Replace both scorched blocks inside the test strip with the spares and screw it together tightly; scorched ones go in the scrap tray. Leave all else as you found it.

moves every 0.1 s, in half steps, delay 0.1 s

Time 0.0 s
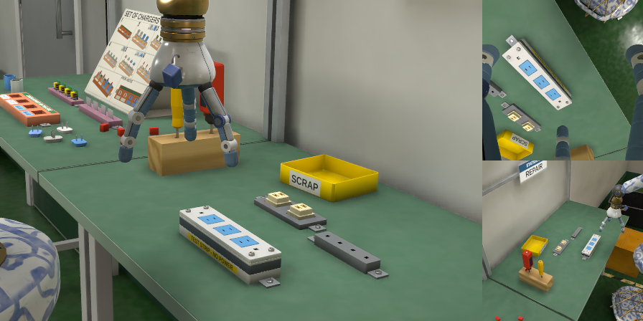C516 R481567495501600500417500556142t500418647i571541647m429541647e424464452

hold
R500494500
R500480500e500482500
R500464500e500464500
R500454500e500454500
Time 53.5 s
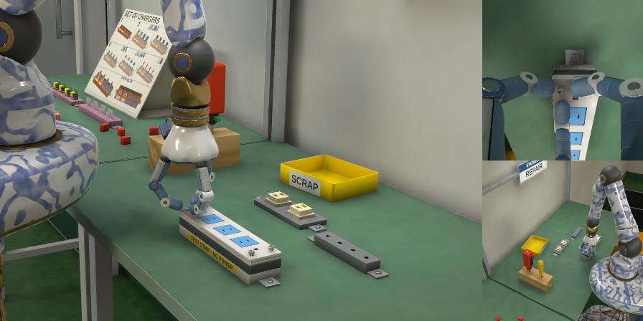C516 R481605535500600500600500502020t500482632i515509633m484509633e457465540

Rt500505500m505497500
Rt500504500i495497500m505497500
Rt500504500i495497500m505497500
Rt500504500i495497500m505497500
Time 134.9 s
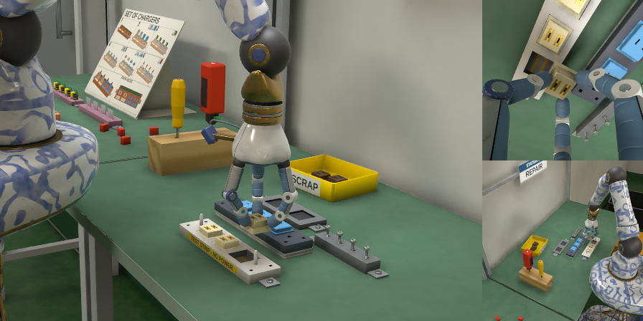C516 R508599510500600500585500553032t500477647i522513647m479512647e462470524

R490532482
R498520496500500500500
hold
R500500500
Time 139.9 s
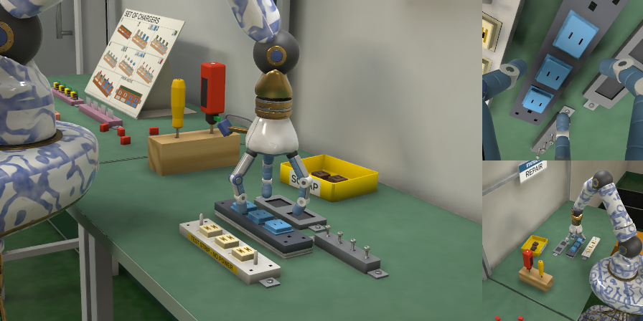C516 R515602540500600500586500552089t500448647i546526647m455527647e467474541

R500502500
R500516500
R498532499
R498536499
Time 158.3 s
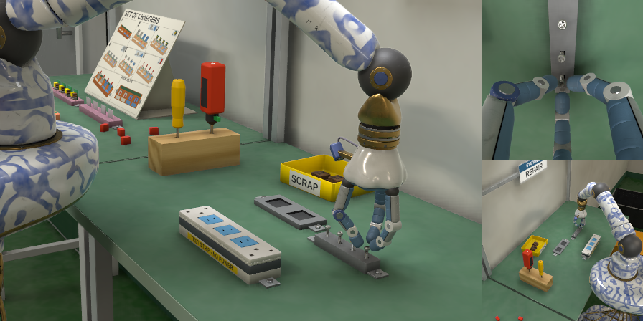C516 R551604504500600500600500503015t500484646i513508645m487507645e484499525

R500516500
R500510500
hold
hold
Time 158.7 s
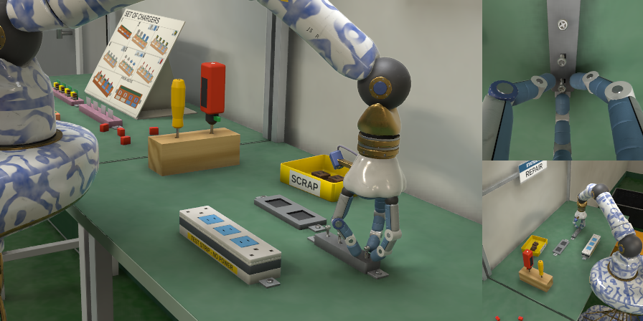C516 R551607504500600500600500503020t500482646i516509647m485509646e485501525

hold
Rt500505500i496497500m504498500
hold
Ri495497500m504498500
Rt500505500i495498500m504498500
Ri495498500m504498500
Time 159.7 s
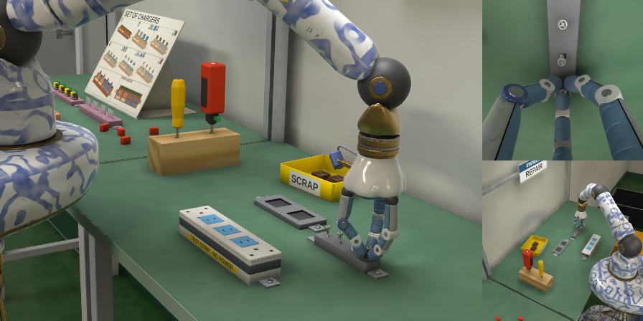C516 R551607504500600500600500503004t500491647i508505648m491505647e485501525

Rt500509494i487492490m513493491
R500494500t500506496i491495494m508496495
R500484500i492496495m506497496
R497474501
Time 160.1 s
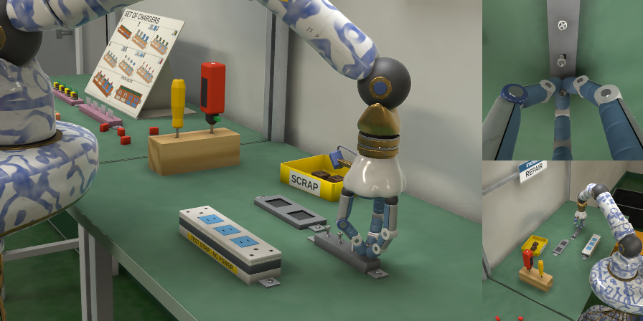C516 R551607504500600500600500503000t500492645i507503646m493504645e485501525

R493470500
R478472498t500505498
R450480493
R425486489
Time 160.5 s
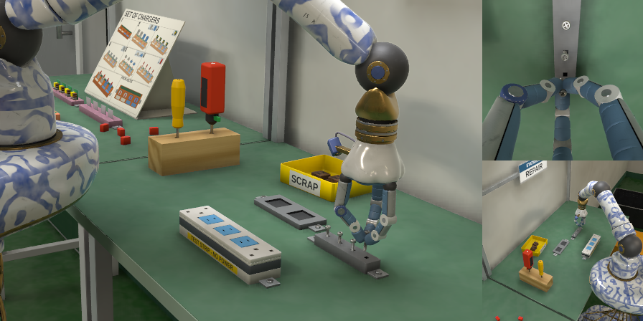C516 R549601504500600500600500503000t500492645i506504646m493504645e483496525

R407488488500502500500t500506497i492495495m507496496
R403488490i491494494m508496495
R412488491t500508496i490494494m510495495
R426490490i489493493m511494494
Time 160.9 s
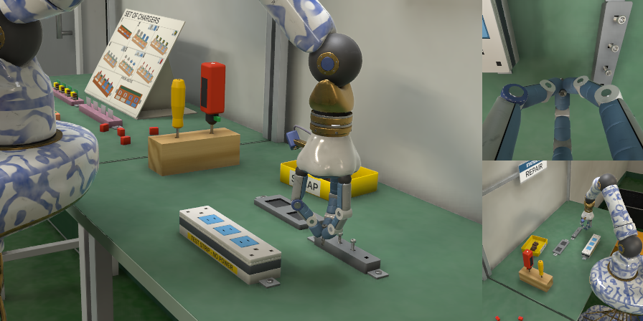C516 R531599501501600500600499502000t500492645i506504646m493504645e474482525

R444494492
R465496495
R485498498t500508495m510495494
hold
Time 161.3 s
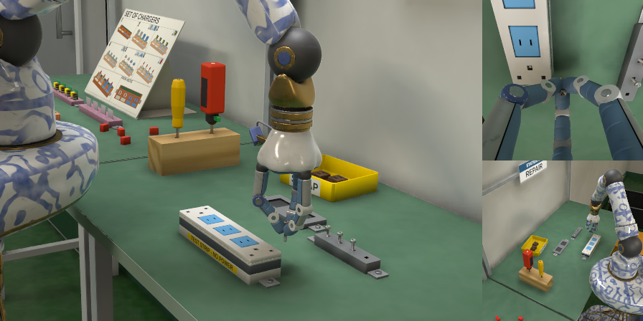C516 R519597500501600500600499502000t500492645i507503646m493504645e468476524

hold
hold
R478500486
R456500473
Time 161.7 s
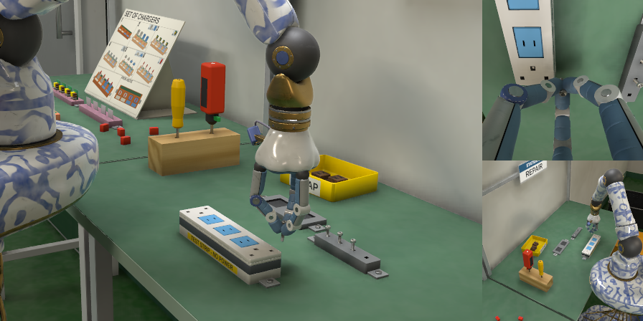C516 R518597500500600500600500502000t500493645i507503646m493504645e468475524

R450500467
R455502470
R471506478
R483508485
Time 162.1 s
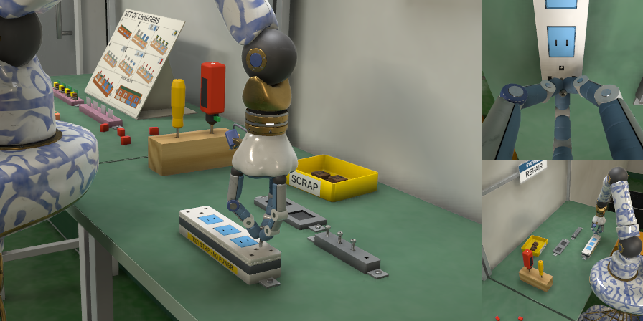C516 R509598494500600500600500502000t500493645i507503646m493504645e464472520

hold
hold
R500500500
hold
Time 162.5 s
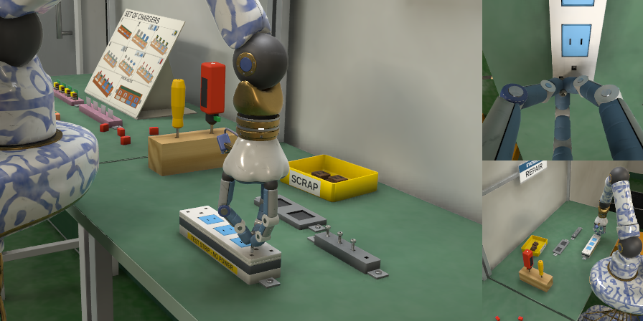C516 R507599492500600500600500502000t500493645i507503646m493504645e463473518

hold
R500502500
R500504500
R501504498
R501504498
hold
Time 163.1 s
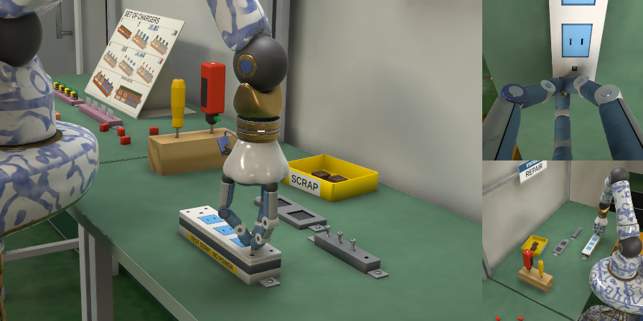C516 R507599492500600500600500502000t500493645i507503646m493504645e464473518

R501502498t500508496i488494492m509494494
R500502500
R499504502
R499504502
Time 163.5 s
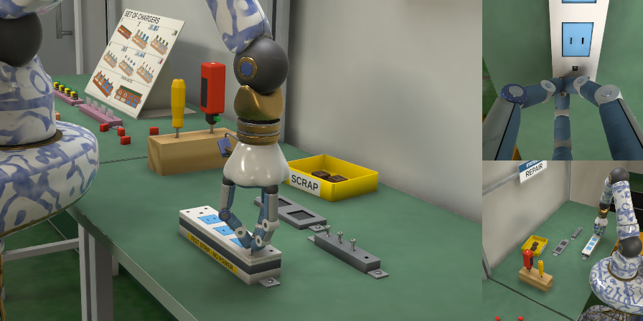C516 R507600491500600500600500502000t500492645i506504645m493503645e464474518

hold
hold
hold
R498508499
R497514498
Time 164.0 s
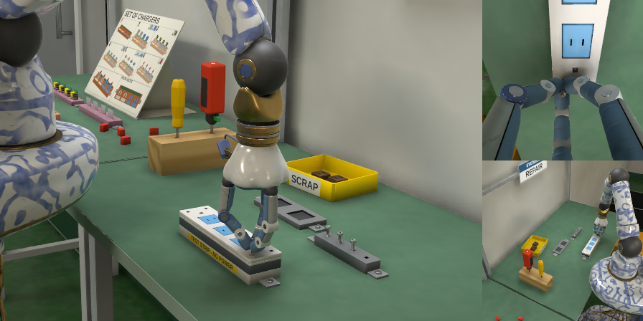C516 R507601491500600500600500502000t500492645i506504645m493503645e464474518

R497512498
hold
hold
Rt500506497i492495495m508497496
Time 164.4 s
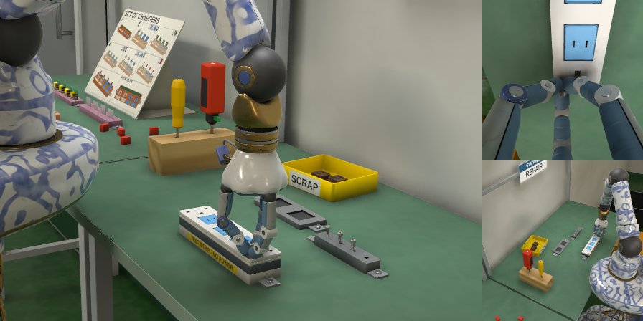C516 R507603491500600500600500502000t500492645i506504645m493503645e465475517

Rt500502499i497498499m503499499
Rt500499500i501500500m499500500
Rt500499500i501501500m499500500
Rt500498500i502501500m498501500
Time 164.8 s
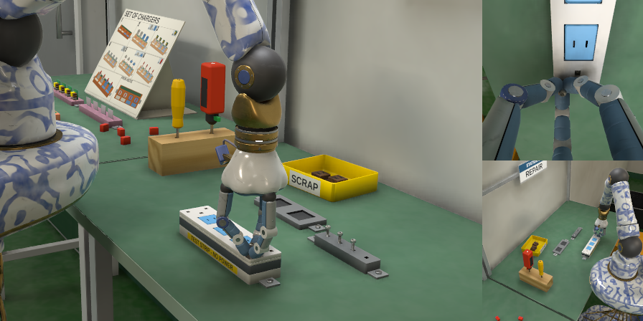C516 R507603491500600500600500502001t500491646i507504646m492504646e465475517

Rt500498500i502501500m498501500
Rt500494500i506504500m494503500
Rt500493500i508505500m493505500
Rt500493501i506504501m494504501
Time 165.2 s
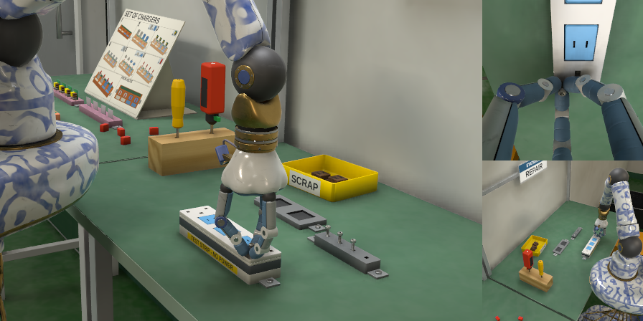C516 R507603491500600500600500502007t500488646i509505646m490505645e465475517

Rm497503501
R502498501i502501501m499501501
R502488501i502501501
R503480502
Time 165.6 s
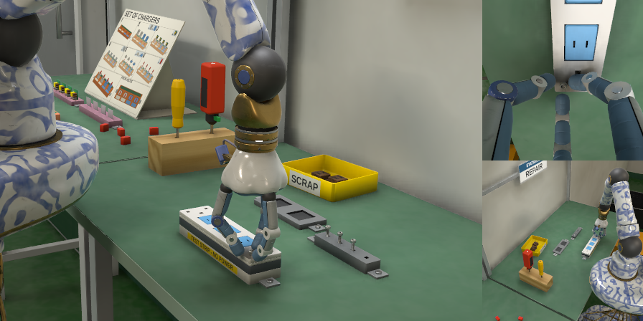C516 R507603491500600500600500502019t500482646i514509646m484509646e465475517

R520482510
R540492519
R558500528
R569502533
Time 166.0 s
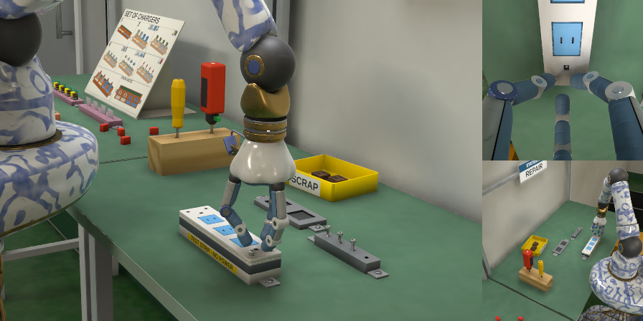C516 R511600493500600500600500502021t500482647i516509646m484509647e465474519

R580500537
R589500542
R590502545
R586502543
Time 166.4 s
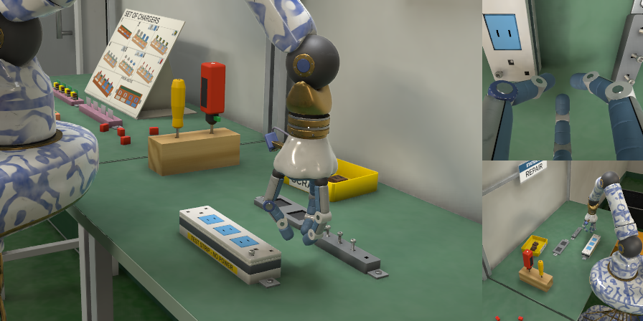C516 R527600501500600500600500502021t500482647i516509646m484509647e473481524

R576502537
R564502530
R544512520
R525522513
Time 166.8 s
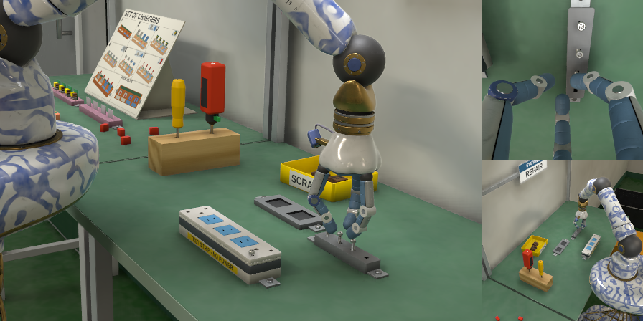C516 R544600509499600500600501502021t500482647i516509646m484509647e480491529

R510516506
R502506501
hold
hold
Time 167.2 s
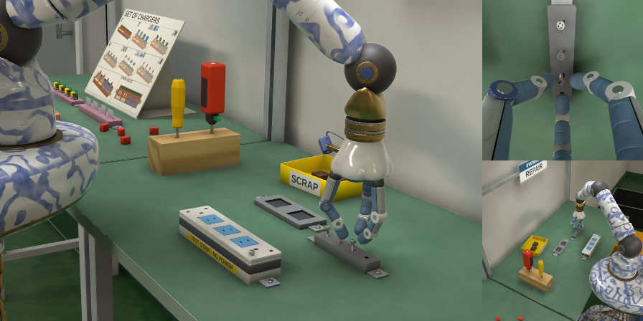C516 R547603511500600500600500502021t500482647i516509646m484509647e482494529

R500508500
R499516497
R499518497
R500516500
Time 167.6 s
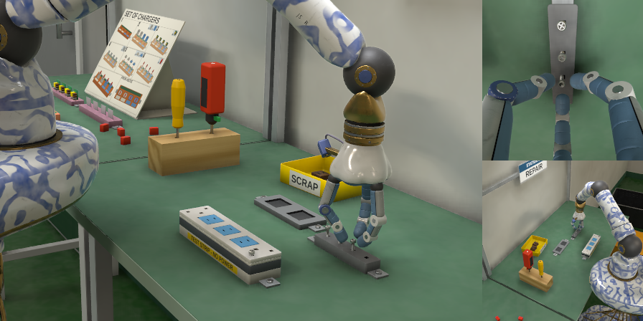C516 R547605511500600500600500502021t500482647i516509646m484509647e483495529

R499510502
hold
hold
hold
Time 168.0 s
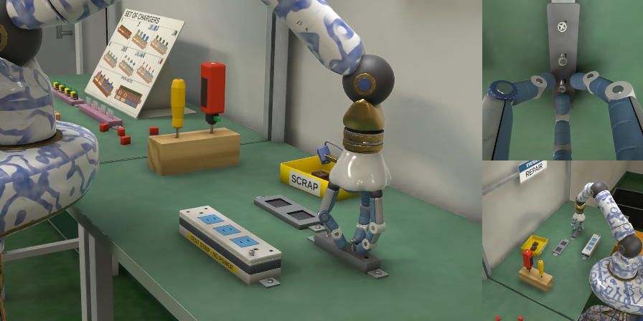C516 R547607511500600500600500502021t500482647i516509646m484509647e483497529

Rt500505500i496497500m504498500
hold
Rt500505500i496497500m504498500
Rt500505500i495497500m505497500
Rt500505500
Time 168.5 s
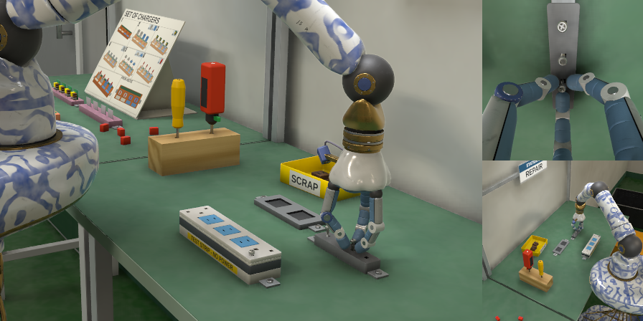C516 R547607511500600500600500502011t500487647i512507647m488507647e483496529

Rt500505500i495498500m505497500
Rt500505500i495497500m505497500
Rt500502499i496498498m504498498
Rt500505496i492495494m508495494
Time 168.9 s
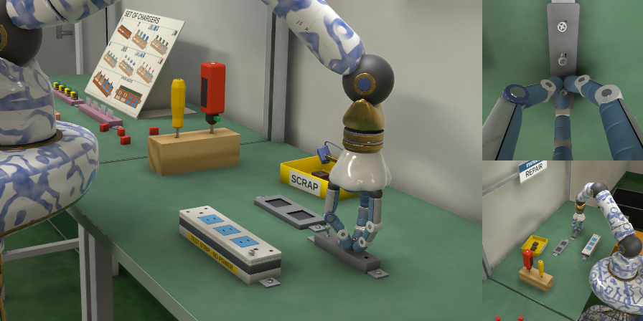C516 R547607511500600500600500502002t500492647i508505648m492505648e483496529

Rt500509494i487493491m512493491
R500494500
R502486501
R500476500
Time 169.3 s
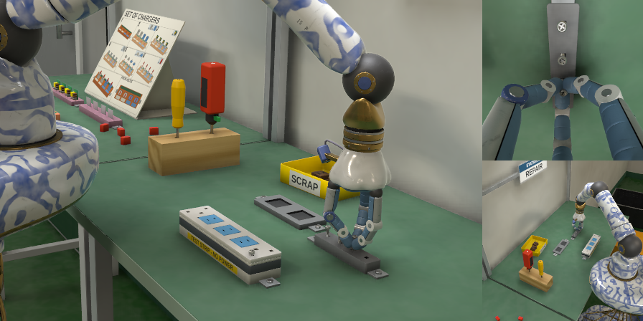C516 R547606511500600500600500502000t500493645i507504646m494503645e483496529

R497468498
R481470493
R457480483
R434488474
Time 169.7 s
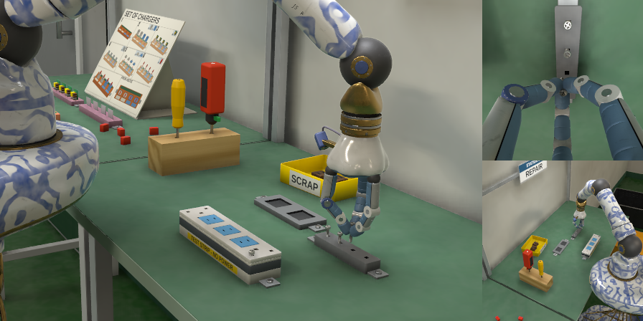C516 R544601510500600500600500502000t500493645i507504646m494503645e481492529

R417488468
R415488467
R421488468
R434490474
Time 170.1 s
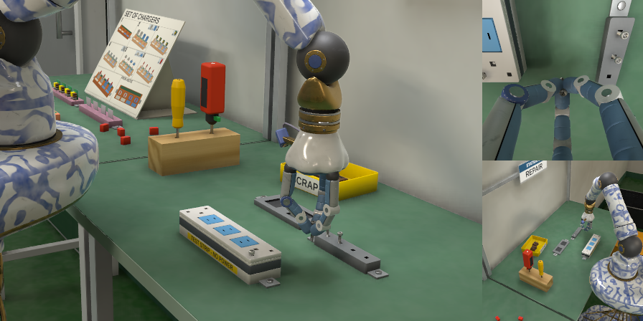C516 R527598503501600500600499502000t500493645i507504646m494503645e473481526

R450492481
R468496487i489493492m510495494
hold
hold
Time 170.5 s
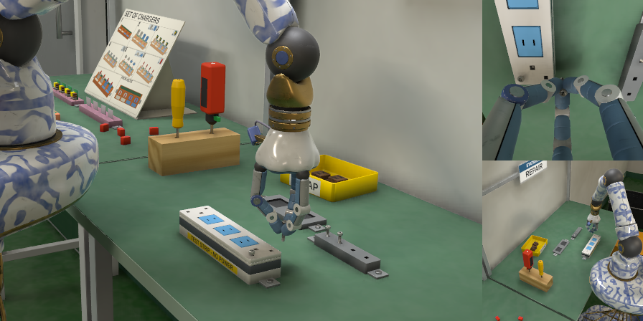C516 R518597499501600500600499502000t500493645i507504646m494503645e468475523

hold
R485500491498500499500
R473502483499500497500
R477504484
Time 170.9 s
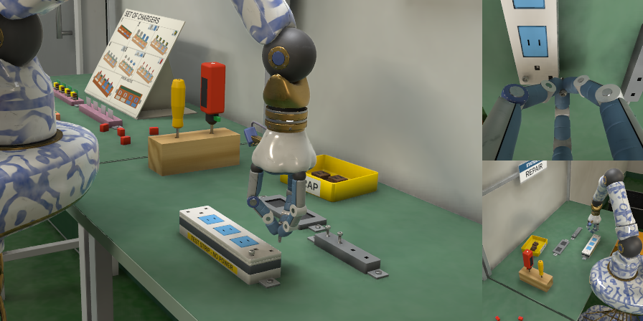C516 R516597498501600499600499503000t500493645i507503645m494503645e467475523

R488508488501500498500
hold
R498502499
hold
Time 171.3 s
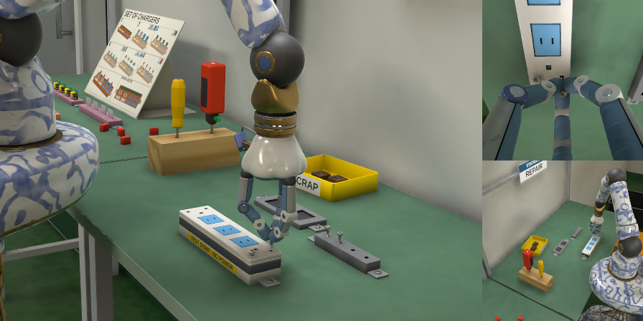C516 R514599496502600500600498502000t500493645i507503645m494503645e466474521

hold
R500502500
R500504500
R501504498
R501504498
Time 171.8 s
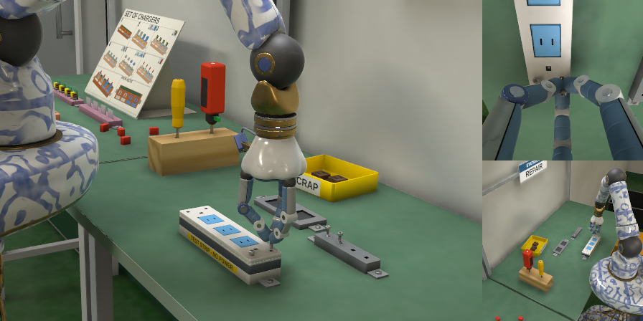C516 R514599496502600500600498502000t500493645i507503645m494503645e466474521

R501504498
hold
R500502500
R500504500
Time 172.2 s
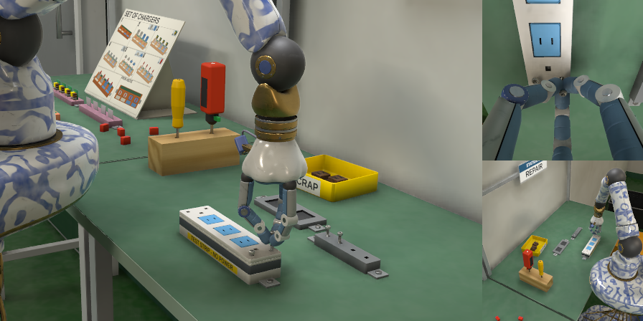C516 R514600496502600500600498502000t500493645i507503645m494503645e466475520

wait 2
Rt500509495i489494493
hold
R500502500
R497510501
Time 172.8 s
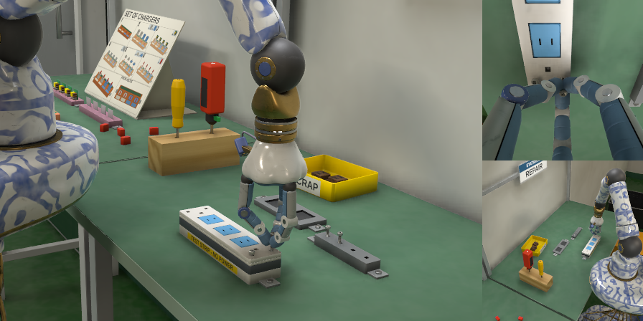C516 R514600496502600500600498502000t500493645i507504645m494503645e467475520

R497516501
R497512501
hold
hold
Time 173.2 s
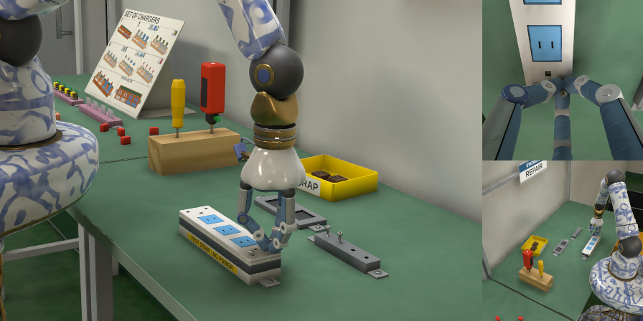C516 R514603496502600500600498502000t500493645i507504645m494503645e468477520

Rt500504498i494497497m505497497
Rt500499500i499500500m500499500
Ri501500500m499500500
Rt500498500i502501500m499501500
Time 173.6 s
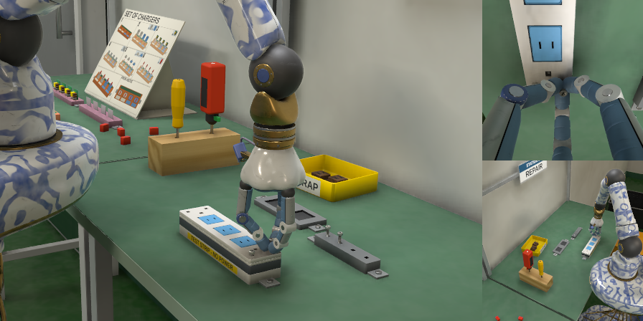C516 R514603496502600500600498502001t500492646i508504646m493504646e468476520

Rt500498500m498501500
Rt500497500i503501500m498502500
Rt500492500i507504500m493505500
Rt500490501i508505501m491506501
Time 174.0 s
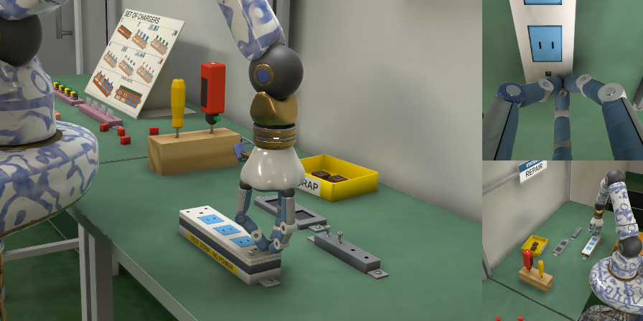C516 R514603496502600500600498502005t500490645i510505646m491505645e468476520

Rt500490501m491505501
Rt500493502i503502501m496503501
R500494500t500497502m500500501
R500484500t500503500i495497498m506496498
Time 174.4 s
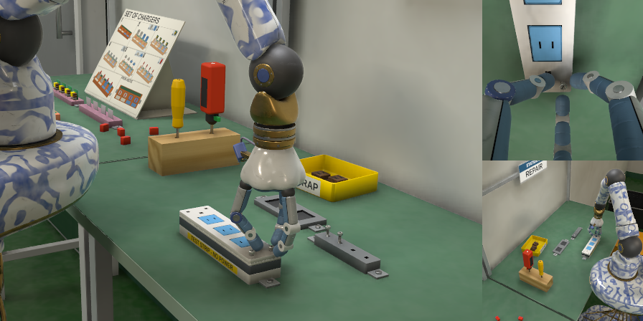C516 R514603496502600500600498502023t500480646i516509646m483510646e468476520

R509482508t500511495i487493493m514492493
R527490521t500517492i481489489m519489489
R545500534t500498501i504503502m496502502
R558504543
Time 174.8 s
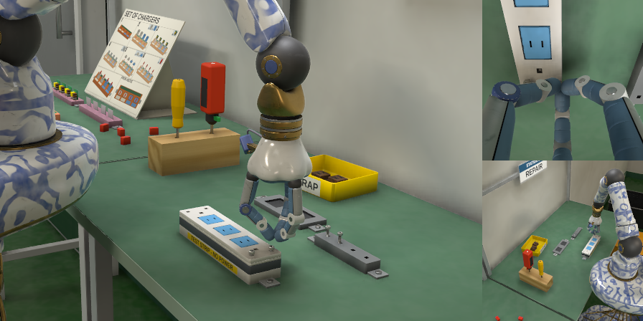C516 R517600499502600500600498502000t500491642i506502641m494503641e467476522

R569506552499498502500i509506505m491506505
R575508557
R573508556
R564506548500500500500
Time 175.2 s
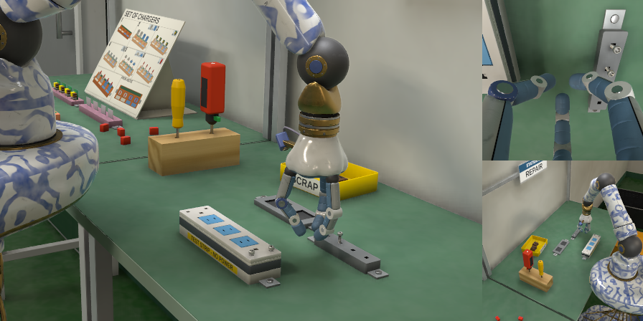C516 R532602510501600500600499503019t500482646i515509646m485509646e474482528

R552506538
R537508527500500500500
R523506516
hold
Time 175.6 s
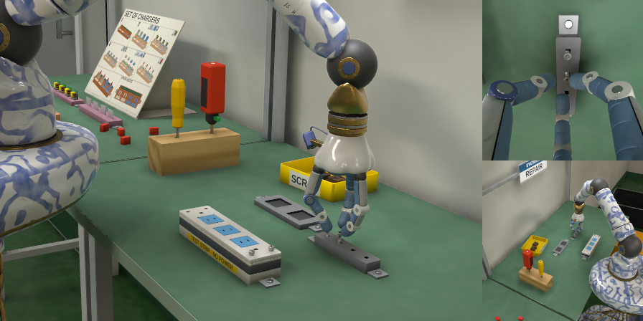C516 R542603517500600499600500503020t500482646i515509646m485509647e480489533

hold
R500500500
hold
R500504500
R499512502
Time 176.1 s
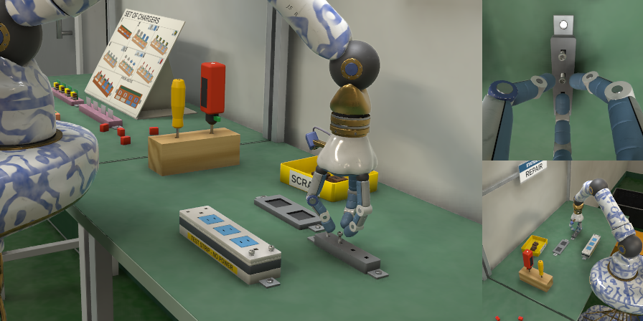C516 R543603518500600500600500503020t500482646i515509646m485509647e480490533

R499518502
R499518502
R500512500
R500506500
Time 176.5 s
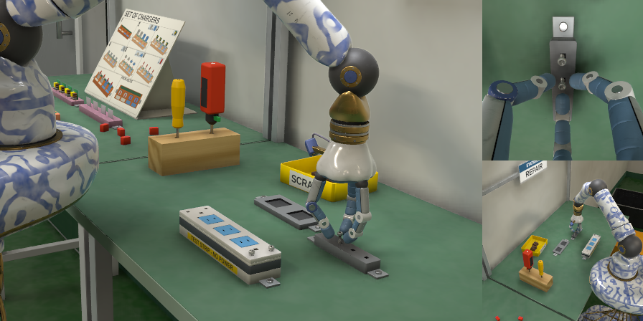C516 R543606518500600500600500503020t500482646i515509646m485509647e481492533

hold
R500500500
hold
Rt500504500i496498500m504498500
hold
